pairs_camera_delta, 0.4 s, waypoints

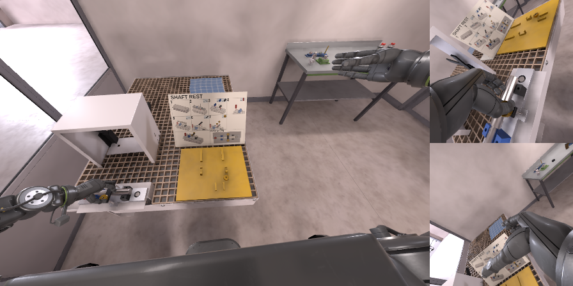R 302 -195 338, -89 -18 41, 44 -54 72, 81, tips 13 -10 103, 18 89 104, 3 90 105, -11 90 102, -24 88 86. L -424 207 563, 0 62 79, -54 66 -52, 28, tips 22 -24 103, 20 -64 105, 5 -65 105, -8 -34 56, -18 -33 50. Base. Camera 1600, 0 -62 -79

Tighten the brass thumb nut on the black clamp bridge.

R: position x=-2 y=-1 z=+0 rotation rx=+0.0 ry=+0.1 rz=-0.1 | L: position x=-14 y=+7 z=-3 rotation rx=-0.2 ry=-6.2 rz=-7.2 grip=+25 thumb thumb_x=-16 thumb_y=+26 thumb_z=+0 ring ring_x=+0 ring_y=+0 ring_z=+0 little little_x=+0 little_y=+0 little_z=+0 | base forward=+0 left=+0 turn_left=+0.1
